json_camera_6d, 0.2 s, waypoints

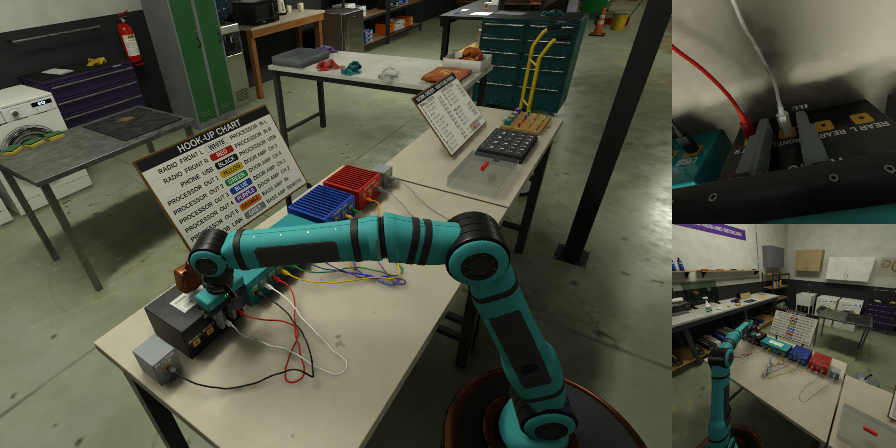R -276 238 1019, -3 79 62, -57 49 -66, 28. Base. Camera 815, -5 -82 -57
{"arm": {"position": [-0.276, 0.238, 1.019], "rotation": [0.822, 0.372, -0.431, -0.569, 0.492, -0.659], "gripper": 0.028}, "base": [0.000, 0.000, 0.000]}

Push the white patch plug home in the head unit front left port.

{"arm": {"position": [-0.262, 0.205, 0.981], "rotation": [0.822, 0.366, -0.436, -0.568, 0.498, -0.655], "gripper": 0.036}, "base": [0.000, 0.000, 0.000]}
